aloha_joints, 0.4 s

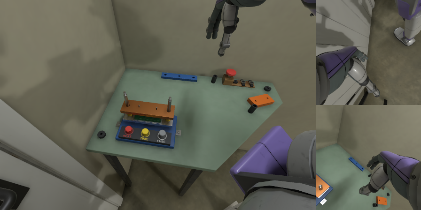R joints 139 97 -81 136 75 -101 67, 359 -388 1125, 1 0 -100, 83 -56 1, 71, tips 15 4 125, 23 89 125, 6 90 125, -10 40 66. L joints 2 14 -7 38 -1 -15 10, -34 331 403, -62 17 -77, -78 -7 62, 96, tips 15 12 123, 21 -106 124, 4 -106 125, -13 -107 122. Torso joints 430. Base. Head -36 50. Camera 149 -45 1308, 52 -38 -77, -59 -81 0
[0.033, 0.239, -0.116, 0.655, -0.018, -0.263, 0.168, 1.00, 0.015, 0.012, 0.123, 0.021, -0.106, 0.124, 0.004, -0.106, 0.125, -0.013, -0.107, 0.122, 2.433, 1.685, -1.420, 2.381, 1.315, -1.766, 1.168, 0.74, 0.015, 0.004, 0.125, 0.023, 0.089, 0.125, 0.006, 0.090, 0.125, -0.010, 0.040, 0.066, 0.430, 0.000, 0.000, 0.000, -0.628, 0.872]

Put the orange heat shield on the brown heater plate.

[0.032, 0.241, -0.121, 0.656, -0.021, -0.263, 0.175, 1.00, 0.015, 0.012, 0.123, 0.021, -0.106, 0.124, 0.004, -0.106, 0.125, -0.013, -0.107, 0.122, 2.503, 1.991, -1.505, 2.258, 1.289, -1.603, 0.704, 0.73, 0.015, 0.004, 0.125, 0.023, 0.090, 0.125, 0.006, 0.090, 0.125, -0.010, 0.040, 0.066, 0.430, 0.000, 0.000, 0.000, -0.626, 0.872]
